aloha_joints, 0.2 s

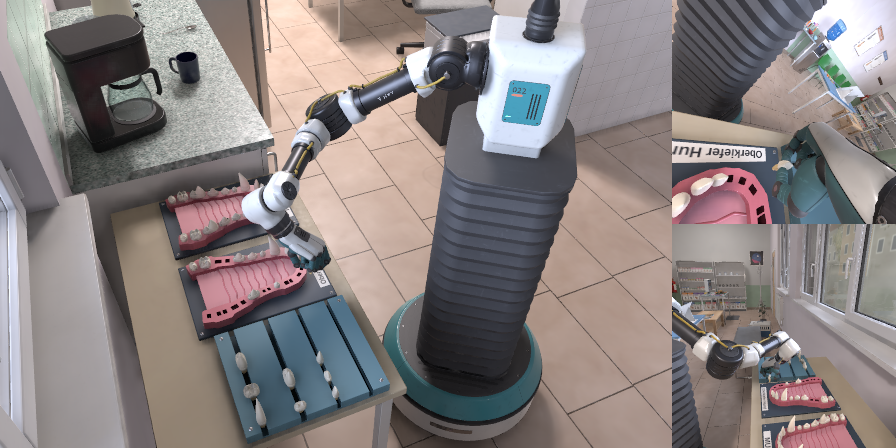R joints 2 59 87 99 -87 -101, 351 -439 42, 15 6 -99, -8 100 5, 2, tips 18 34 106, 19 57 108, 7 44 65, -10 41 58, -21 40 53. Torso joints 400. Base. Camera 1284 -139 1145, -70 -18 -69, -24 97 0
[0.027, 1.024, 1.521, 1.730, -1.516, -1.763, 0.02, 0.018, 0.034, 0.106, 0.019, 0.057, 0.108, 0.007, 0.044, 0.065, -0.010, 0.041, 0.058, -0.021, 0.040, 0.053, 0.400, 0.000, 0.000, 0.000]

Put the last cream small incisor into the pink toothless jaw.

[0.129, 0.966, 1.392, 1.627, -1.834, -2.090, 0.00, 0.018, 0.037, 0.105, 0.019, 0.053, 0.107, 0.007, 0.044, 0.065, -0.010, 0.041, 0.058, -0.021, 0.040, 0.053, 0.400, 0.000, 0.000, 0.000]
